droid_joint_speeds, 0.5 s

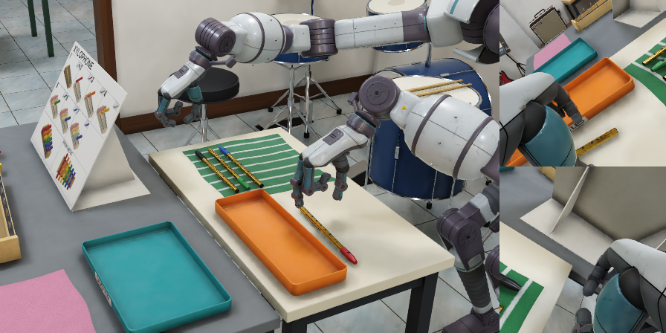R joints 101 50 -53 82 56 -69 24, 932 -389 48, 0 0 -100, 100 2 0, 10, tips 24 37 133, 26 80 135, 9 54 93. L joints 106 42 -66 111 45 -85 60, 800 113 61, 3 0 -100, -100 3 -3, 48, tips 22 -11 153, 22 -105 155, 9 -54 93. Torso joints 273. Base. Camera 1524 1233 815, -39 -80 -46, -90 44 2

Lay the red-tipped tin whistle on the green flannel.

[0.00, 0.00, 0.00, 0.00, 0.00, 0.00, 0.00, 0.92, 0.000, 0.000, 0.000, 0.000, 0.000, 0.000, 0.000, 0.000, 0.000, -0.06, 0.24, 0.05, 0.07, 0.09, 0.11, -0.11, 0.60, 0.000, 0.000, 0.000, 0.000, 0.000, 0.000, 0.000, 0.000, 0.000, 0.000, 0.000, 0.000, 0.000]
